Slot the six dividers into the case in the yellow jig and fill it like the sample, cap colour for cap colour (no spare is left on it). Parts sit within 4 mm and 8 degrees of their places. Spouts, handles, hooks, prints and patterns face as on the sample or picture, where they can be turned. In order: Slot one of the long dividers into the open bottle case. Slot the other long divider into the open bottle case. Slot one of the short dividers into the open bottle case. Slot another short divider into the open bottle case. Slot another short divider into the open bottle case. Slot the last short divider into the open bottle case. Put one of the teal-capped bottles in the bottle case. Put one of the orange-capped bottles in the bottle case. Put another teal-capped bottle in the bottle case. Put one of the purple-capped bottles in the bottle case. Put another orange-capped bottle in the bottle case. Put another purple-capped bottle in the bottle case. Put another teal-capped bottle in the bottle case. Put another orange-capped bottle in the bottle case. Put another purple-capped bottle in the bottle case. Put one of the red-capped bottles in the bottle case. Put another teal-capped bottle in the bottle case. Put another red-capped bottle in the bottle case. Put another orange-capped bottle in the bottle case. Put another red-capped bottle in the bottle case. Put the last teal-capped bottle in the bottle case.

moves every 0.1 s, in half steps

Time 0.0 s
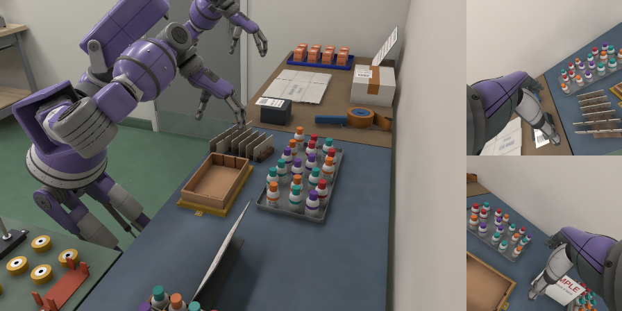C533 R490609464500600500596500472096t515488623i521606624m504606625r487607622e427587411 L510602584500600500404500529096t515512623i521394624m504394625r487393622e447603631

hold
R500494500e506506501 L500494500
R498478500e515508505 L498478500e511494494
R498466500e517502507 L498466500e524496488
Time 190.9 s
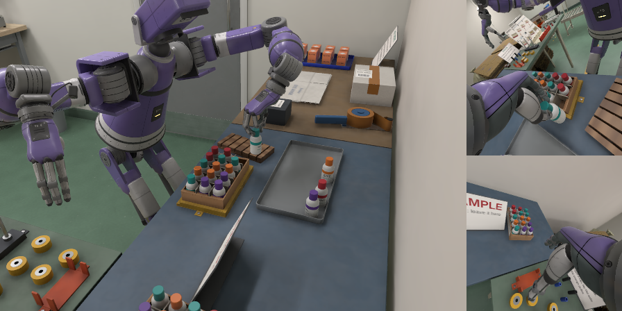C533 R407619411500600500541500409096t515488623i521606624m504606625r487607622e342605471 L513646516500600500589499547016t515469624i523438625m506437625r490458556e537589598

L409502476499518501500
L439514485500508500500
L472522495
L491518497
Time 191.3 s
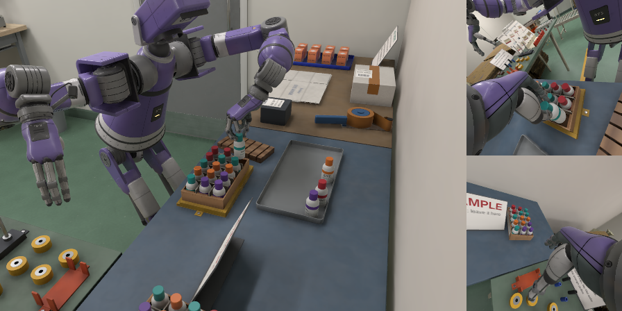C533 R407620411500600500541500409096t515488623i521606624m504606625r487607622e342606471 L502649513501600500591499541016t515469624i523438625m506437625r490457556e536587591

L499506499499500501500
hold
hold
L501504504497500500500
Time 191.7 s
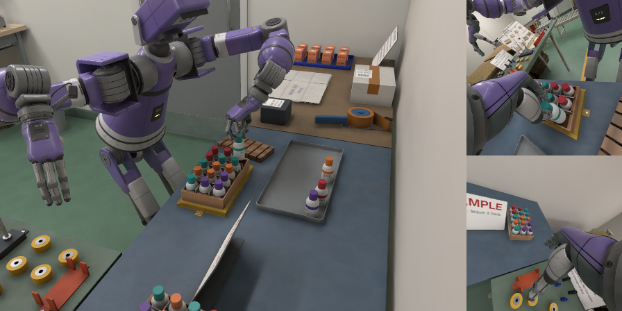C533 R407619411500600500541500409096t515488623i521606624m504606625r487607622e342606471 L502649513500600500591500541016t515469624i523438625m506437625r490457556e536588591

L503510506496500501500
L503518506
L501526501
L500538500
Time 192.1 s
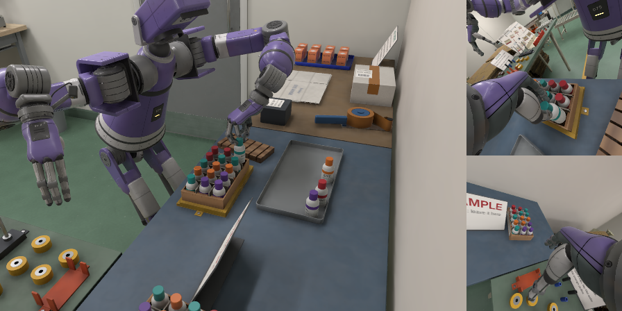C533 R407619411500600500541500409096t515488623i521606624m504606625r487607622e342606471 L502654514499600498591501541016t515469624i523438625m506437625r490457556e537591593

L499544499e503516494
L500546500e503516497
L500542500t500486496m500509497e503518497
L500532500e501516493
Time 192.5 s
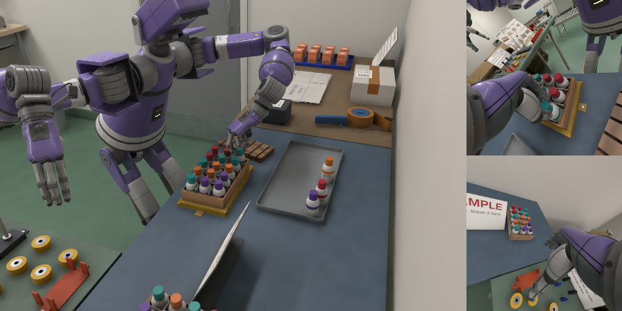C533 R407620411500600500541500409096t515488623i521606624m504606625r487607622e342606471 L502663514499600498591501541016t515469624i523438625m506437626r490457556e537595591

L500522500
hold
L500504500
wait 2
L500502500t500489497i500504499m499507497
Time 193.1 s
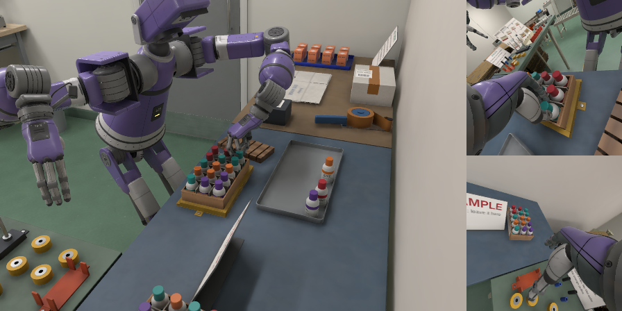C533 R407620411500600500541500409096t515488623i521606624m504606625r487607622e342605472 L502665514499600498591501541016t515469624i523438625m507437626r490457556e538596591

L500504500t500496499i500501500m500502499
Lt500501500i500499500m500499500
L500500500t500501500i500499500
L500490500t500502500i500498500m500498500
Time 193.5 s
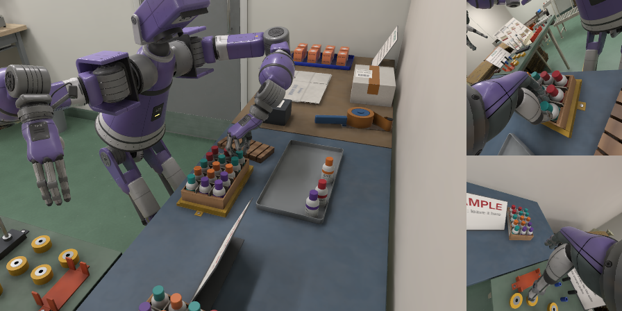C533 R407620411500600500541500409096t515488623i521606624m504606625r487607622e342605472 L502665514499600498591501541020t515471625i524436625m507436626r490457556e538596591

L500470500t500502500i500497500m500497500
L503442503t500506500i500494500m500494500r500501502
Re500502500 L506418508t500510500i500489500m500490500r500501505e495458520
L514408522t500514500i500485501m500487500r500503506e492452534
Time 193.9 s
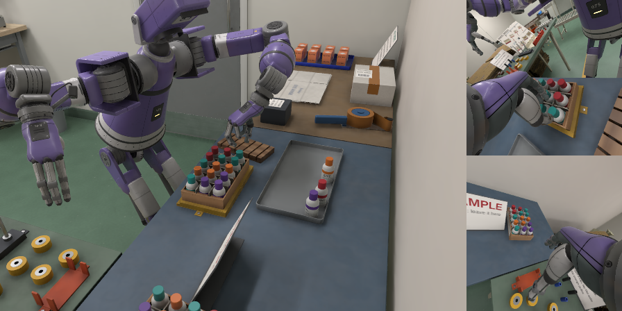C533 R407620411500600500541500409096t515488623i521606624m504606625r487607622e342605472 L503652515500600498591501541036t515478625i524428625m507428626r490458559e537591593

L526406536i500490501r500502506e492460551
L537418553500500500500i500495500r500501505e492476562
L546428565e491484569
L552440573r500500502e488488569
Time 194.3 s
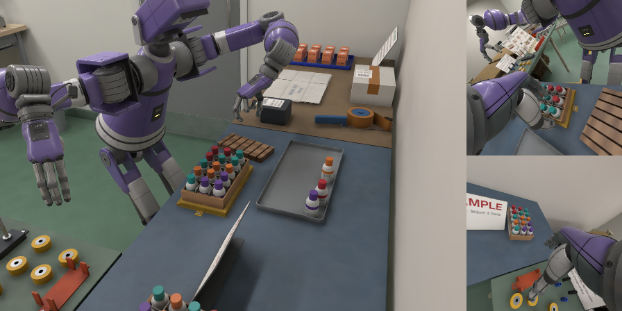C533 R407619411500600500541500409096t515488623i521606624m504606625r487607622e342606471 L511635527500600497591501541052t515487625i524420625m507420626r490460565e535585606

L552446573
L555450573r500500501
L550456569
L537470550
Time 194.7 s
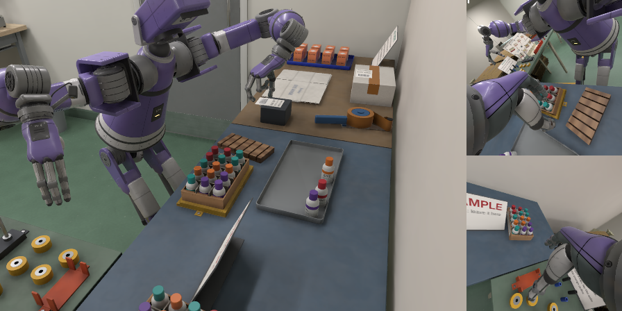C533 R407619411500600500541500409096t515488623i521606624m504606625r487607622e342606471 L522625541500600497591502542052t515487625i524420625m507420626r490460566e532585619

L523482531
L510492513
L503496503
hold
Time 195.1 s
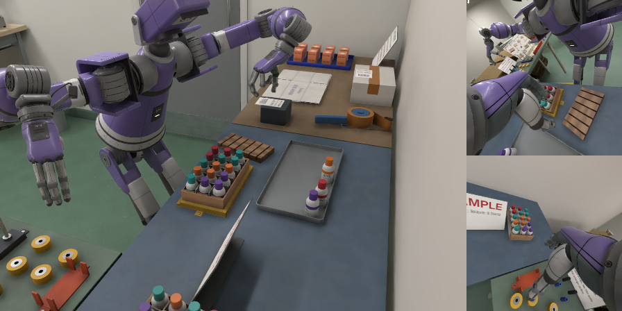C533 R407620411500600500541500409096t515488623i521606624m504606625r487607622e342606471 L524623544500600497591501541052t515487625i524420625m507420626r490460566e532586622

L500500500
hold
hold
hold
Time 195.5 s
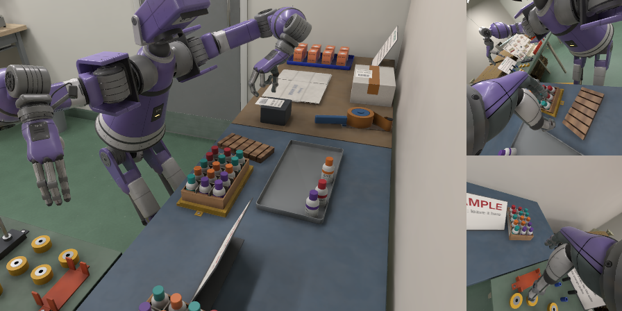C533 R407619411500600500541500409096t515488623i521606624m504606625r487607622e342606471 L524623544500600498591501541052t515487625i524420625m507420626r490460566e532586622

hold
hold
hold
hold
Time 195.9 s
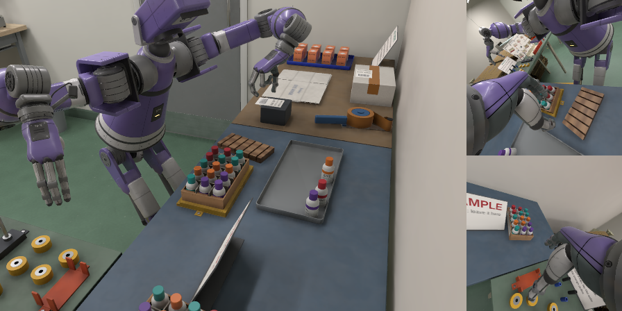C533 R407619411500600500541500409096t515488623i521606624m504606625r487607622e342606471 L524623544500600498591501541052t515487625i524420625m507420626r490460566e532586622

done
